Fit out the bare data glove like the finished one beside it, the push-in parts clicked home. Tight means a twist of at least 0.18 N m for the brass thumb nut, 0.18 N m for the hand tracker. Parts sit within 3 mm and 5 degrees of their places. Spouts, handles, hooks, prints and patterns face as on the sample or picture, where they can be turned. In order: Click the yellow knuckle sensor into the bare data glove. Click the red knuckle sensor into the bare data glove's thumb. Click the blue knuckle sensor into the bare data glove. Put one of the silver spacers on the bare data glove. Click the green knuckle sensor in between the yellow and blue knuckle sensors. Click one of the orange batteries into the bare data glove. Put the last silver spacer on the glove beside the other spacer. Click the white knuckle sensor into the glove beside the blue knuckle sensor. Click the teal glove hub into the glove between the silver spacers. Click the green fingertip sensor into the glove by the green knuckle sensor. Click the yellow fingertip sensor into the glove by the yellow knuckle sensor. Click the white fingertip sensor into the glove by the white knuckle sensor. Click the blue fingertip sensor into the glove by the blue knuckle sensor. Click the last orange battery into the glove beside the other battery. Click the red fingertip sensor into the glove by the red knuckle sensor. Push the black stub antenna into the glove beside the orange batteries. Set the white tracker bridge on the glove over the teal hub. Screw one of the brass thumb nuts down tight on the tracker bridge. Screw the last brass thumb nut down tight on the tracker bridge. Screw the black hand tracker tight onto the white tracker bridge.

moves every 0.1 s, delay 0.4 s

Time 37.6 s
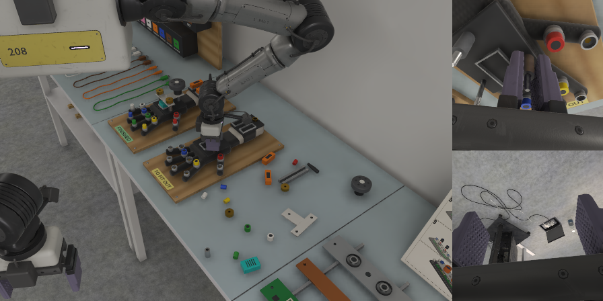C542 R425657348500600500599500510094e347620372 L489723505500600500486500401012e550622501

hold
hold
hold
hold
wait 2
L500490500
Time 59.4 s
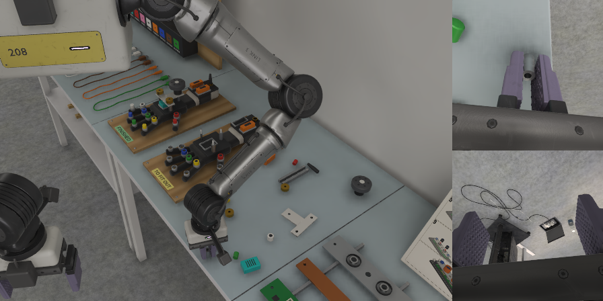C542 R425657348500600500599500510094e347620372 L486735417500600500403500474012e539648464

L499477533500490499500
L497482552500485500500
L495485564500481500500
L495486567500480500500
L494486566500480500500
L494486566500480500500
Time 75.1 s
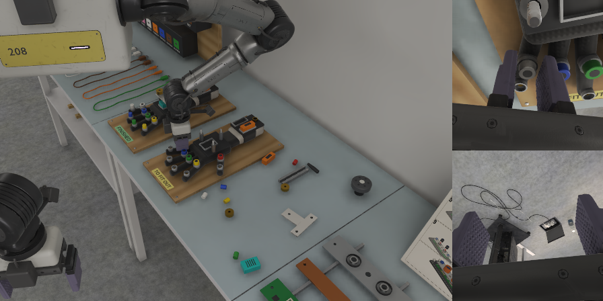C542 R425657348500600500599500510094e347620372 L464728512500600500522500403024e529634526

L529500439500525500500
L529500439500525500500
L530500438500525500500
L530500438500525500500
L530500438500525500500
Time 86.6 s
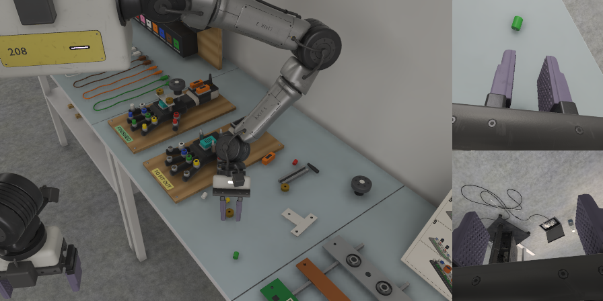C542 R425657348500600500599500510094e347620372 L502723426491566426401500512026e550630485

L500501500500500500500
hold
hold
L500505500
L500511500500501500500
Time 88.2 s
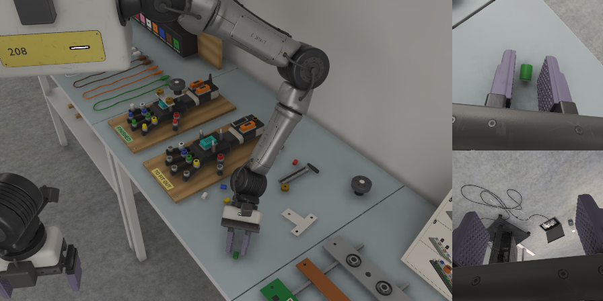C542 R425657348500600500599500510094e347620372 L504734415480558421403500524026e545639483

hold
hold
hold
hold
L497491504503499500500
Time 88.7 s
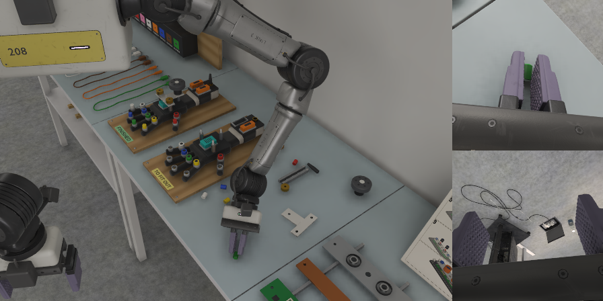C542 R425657348500600500599500510094e347620372 L504734415480558421403500524011e545639483

L494482510506498499500
L488483520513497497500
L482490529518496496500e511483493
L477495535523495496500e508488488
L474496542527494495500e505493488
L471496549532493496500
L468495554535493496500
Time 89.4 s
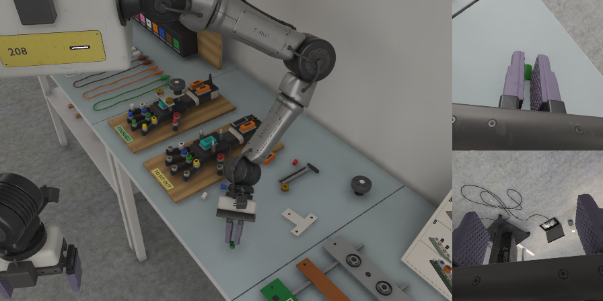C542 R425657348501600500599499510094e347620372 L499728423486570430402500520011e549632483

L466494555536493497500
L465493556536493498500
L465492556536493498500
L465491556536493499500
L464491555535492500500
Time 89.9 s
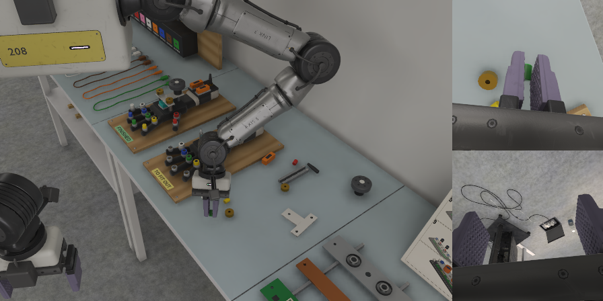C542 R425657348500600500599500510094e347620372 L485725447498597476400500508011e549633478

L465493553535492501500
L468497549532493501500
L476507535524494501500
L485515521514496501500
L494513509506498501500
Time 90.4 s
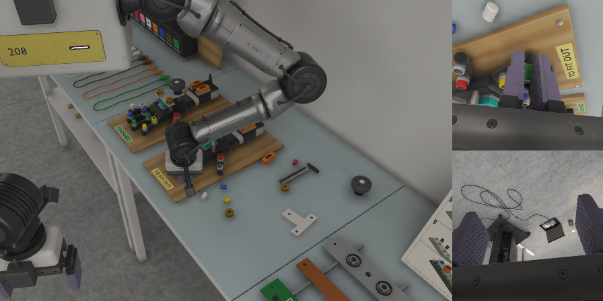C542 R425657348500600500599500510094e347620372 L467721476498593537400500496011e542645475

L498506503502499500500
hold
hold
hold
hold
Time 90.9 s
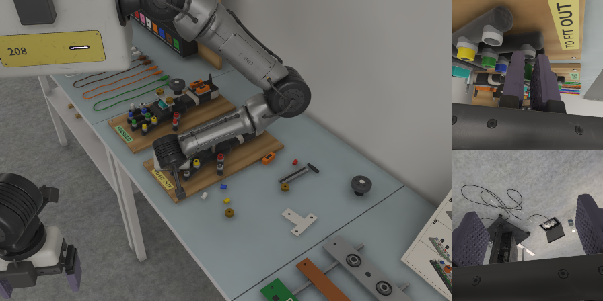C542 R425657348500600500599500510094e347620372 L460724486494582558400499491011e536652475

L501503500
L501506500
L500507500
L500507500
L500507501
L500510502
L500511504
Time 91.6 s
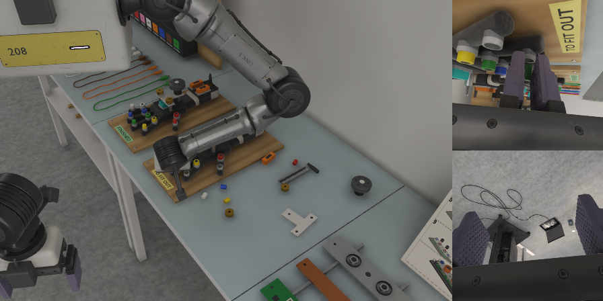C542 R425657348500600500599500510094e347620372 L461726486494581558400500490011e535653475

L500511504
hold
hold
L500506502
L500502501
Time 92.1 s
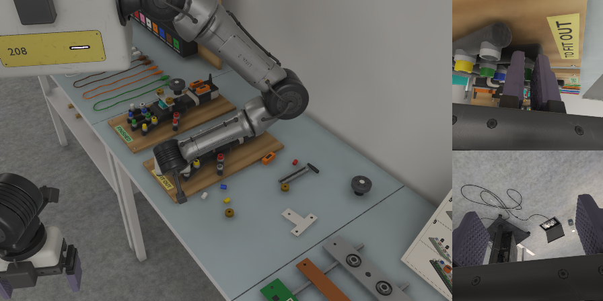C542 R425657348501600500599499510094e347620372 L461728486494580559400500490011e534654474

L500501501
hold
hold
hold
L500499501
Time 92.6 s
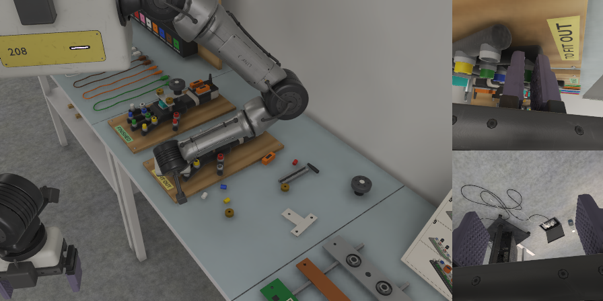C542 R425657348500600500599500510094e347620372 L461728486494581559400500490011e534654474

L500499500
L500498500
hold
hold
L500498500500500500510
L500498500500500500509
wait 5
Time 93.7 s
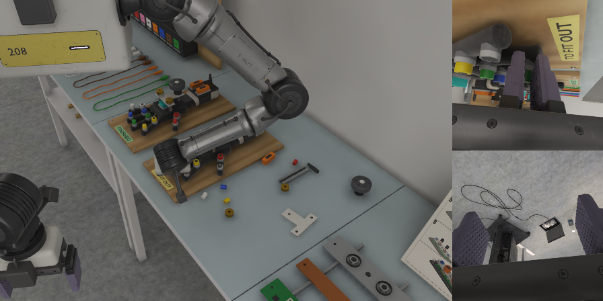C542 R425657348500600500599500510094e347620372 L461728486494582557400500490010e534653475

hold
hold
L501488499
L502477498497496500500
L508479492489485497500
L515489487481473494503
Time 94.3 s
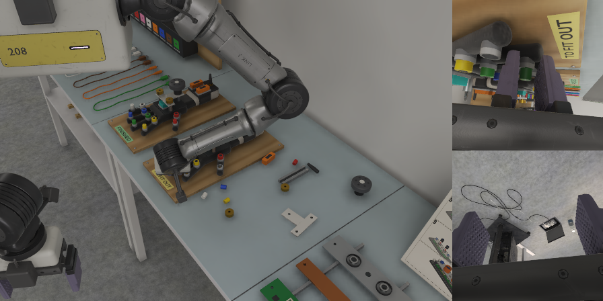C542 R425657348500600500599500510094e347620372 L461728486494582557400500490019e535653475

L519499483477465491500
L521503482476463489500
L522506481477463485500
L523506482479463482500
L524505482482462480500
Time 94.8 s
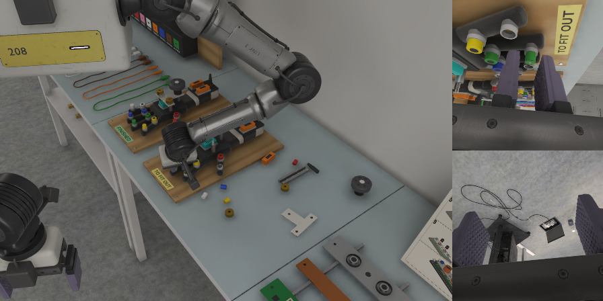C542 R425657348501600500599499510094e347620372 L466721481486593535409502459019e543642482

L525504483485462478500
L526504484488462475500
L526504486491463473500
L526504488495463472500
L526503490499462472500
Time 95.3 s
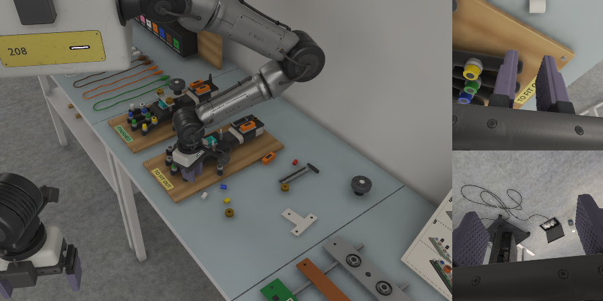C542 R425657348501600500599499510094e347620372 L477723472508600497454501411022e543639494

L526502491503462472500
L523501492506464474500
L515501494506474482500
L508501497504485490500
L505500499503492494500e496507493
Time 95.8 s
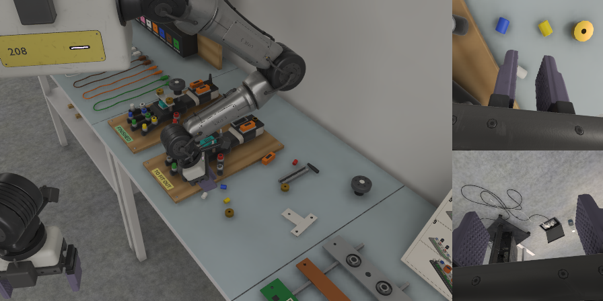C542 R425657348500600500599500510094e347620372 L489724466549587506512500401022e534649498

L502501498503493496500e505503480
L499502496502494497500e517497454
L505500497503493495500e524490441
L509499499503492494500e517491456
L508499501503492495500e507496477
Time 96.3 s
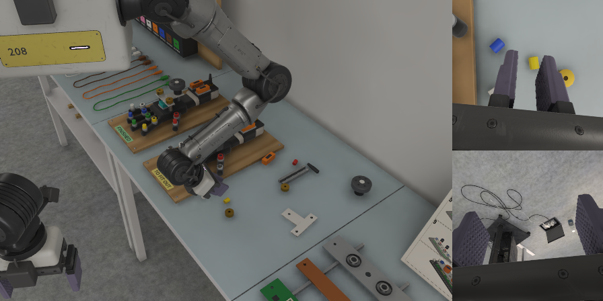C542 R425657348500600500599500510094e347620372 L495725464561572533546501411022e526658494

L503501502503493496500e502499485
L504503499504492496500e501500484
L506506496505489494500e498503484
L506508497505489494500e496504488
L503506499503493496500e497503493
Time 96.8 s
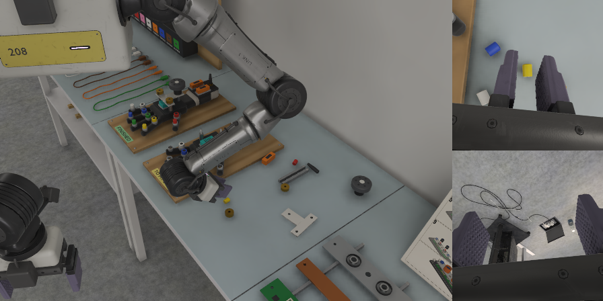C542 R425657348500600500599500510094e347620372 L498725464563565543557500418022e533655475

hold
hold
hold
L499507501500499500500
L499513501
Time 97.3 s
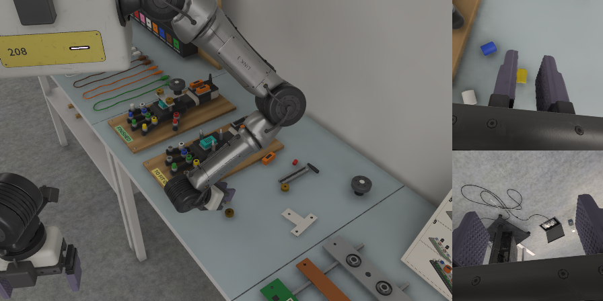C542 R425657348500600500599500510094e347620372 L500728463561557555567500426022e532656470

L499516501500499500500
L499514501
L500509500
L500503500
hold
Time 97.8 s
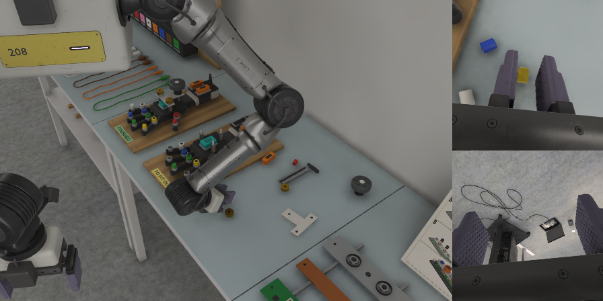C542 R425657348500600500599500510094e347620372 L500732463560557556568500427022e530658470

L500500500500500501477
hold
hold
hold
hold
hold
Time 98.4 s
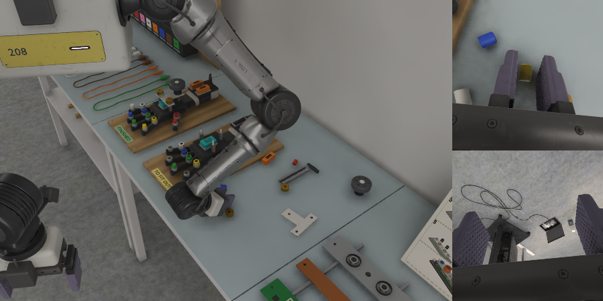C542 R425657348500600500599500510094e347620372 L500734463560557556568500427022e529659470

hold
hold
L498490501498502502500
L496482502496506505500
L493482504491513512500
L489490506486519518500
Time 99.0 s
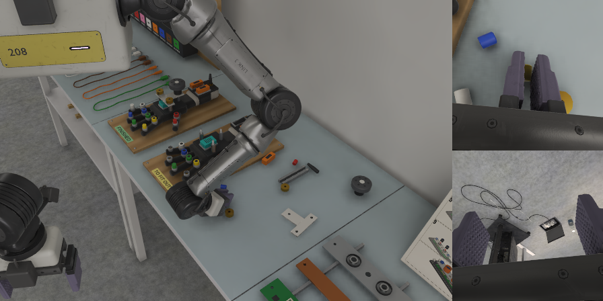C542 R425657348500600500599500510094e347620372 L500734463560558556568500427011e529659470

L485494508485523523500
L483495509486524526500
L482495509488525528500
L481495510491525529500
L481495510494525530500
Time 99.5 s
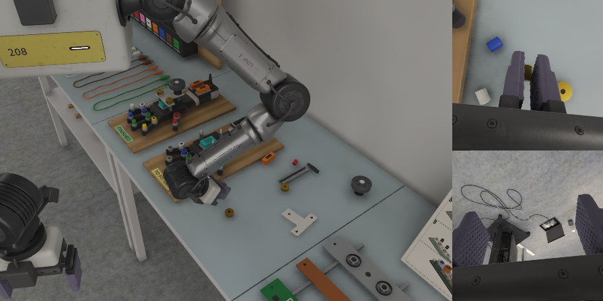C542 R425657348501600500599499510094e347620372 L497728464557572539555500417011e535653473

L480494511496525531500
L480493512498525531500
L480493513501525531500
L480492514505525531500
L481492515507525530500
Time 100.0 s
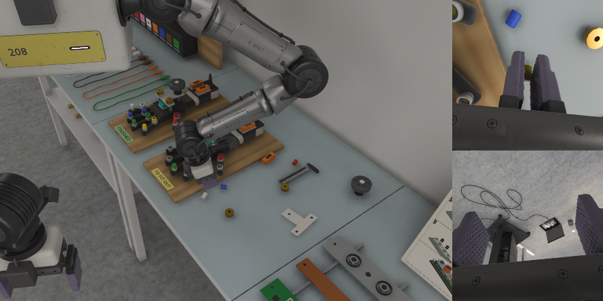C542 R425657348500600500599500510094e347620372 L486725470518598503510501401011e548635479

L482494516509524528500
L484499515510522525500
L488508509509516519500
L493516504506510511500e493514474
L497513502503504505500
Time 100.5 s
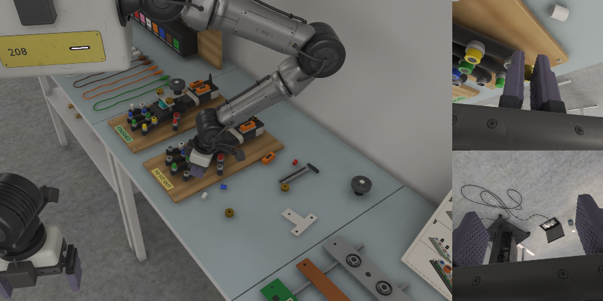C542 R425657348501600500599499510094e347620372 L476721478467594512466500406011e554625476

hold
hold
L501501500
hold
hold
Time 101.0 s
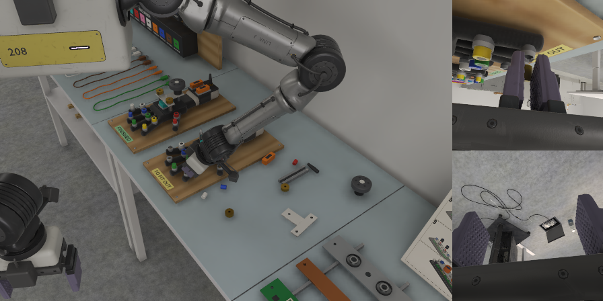C542 R425657348500600500599500510094e347620372 L472725481451582530447500415011e552628467

L500503500
L500506500
L499507500
L499506500
L499507501
